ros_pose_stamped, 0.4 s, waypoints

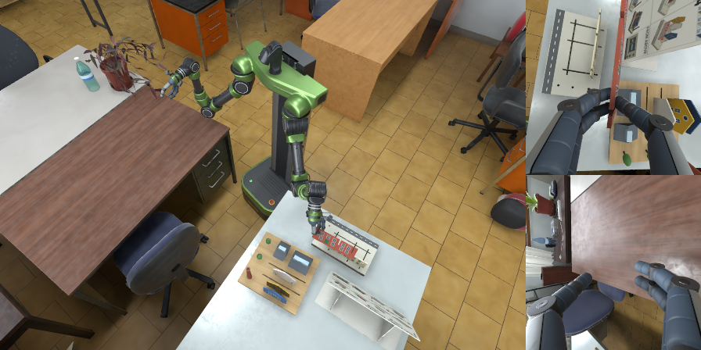R 483 -469 1158, 70 -9 -71, -69 -32 -65, 59, tips 0 -39 145, 12 38 146, -12 38 146. L 352 702 1005, -2 42 -91, 94 31 13, 0, tips 0 8 144, 12 -8 147, -12 -7 146. Base. Camera 926 969 2386, -35 -42 -84, -76 65 -1
right_pose: {position: {x: 0.4831, y: -0.4689, z: 1.1576}, orientation: {x: -0.742, y: 0.550, z: -0.334, w: 0.190}}
right_gripper: {position: 0.0595}
right_thumb: {thumb_x: 0.0000, thumb_y: -0.0389, thumb_z: 0.1450}
right_index: {index_x: 0.0115, index_y: 0.0377, index_z: 0.1464}
right_middle: {middle_x: -0.0115, middle_y: 0.0377, middle_z: 0.1464}
left_pose: {position: {x: 0.3519, y: 0.7019, z: 1.0051}, orientation: {x: -0.559, y: -0.800, z: -0.173, w: 0.132}}
left_gripper: {position: 0.0000}
left_thumb: {thumb_x: 0.0000, thumb_y: 0.0080, thumb_z: 0.1441}
left_index: {index_x: 0.0115, index_y: -0.0076, index_z: 0.1465}
left_middle: {middle_x: -0.0115, middle_y: -0.0068, middle_z: 0.1461}
base: {forward: 0.0000, left: 0.0000, turn_left: 0.000}

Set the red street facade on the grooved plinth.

right_pose: {position: {x: 0.4831, y: -0.4690, z: 1.1576}, orientation: {x: -0.741, y: 0.551, z: -0.333, w: 0.190}}
right_gripper: {position: 0.0593}
right_thumb: {thumb_x: 0.0000, thumb_y: -0.0392, thumb_z: 0.1450}
right_index: {index_x: 0.0115, index_y: 0.0376, index_z: 0.1465}
right_middle: {middle_x: -0.0115, middle_y: 0.0376, middle_z: 0.1465}
left_pose: {position: {x: 0.1975, y: 0.7277, z: 0.9874}, orientation: {x: -0.557, y: -0.790, z: -0.230, w: 0.113}}
left_thumb: {thumb_x: 0.0000, thumb_y: -0.0181, thumb_z: 0.1289}
left_index: {index_x: 0.0115, index_y: 0.0169, index_z: 0.1330}
left_middle: {middle_x: -0.0115, middle_y: 0.0153, middle_z: 0.1340}
base: {forward: -0.0001, left: 0.0002, turn_left: 0.000}
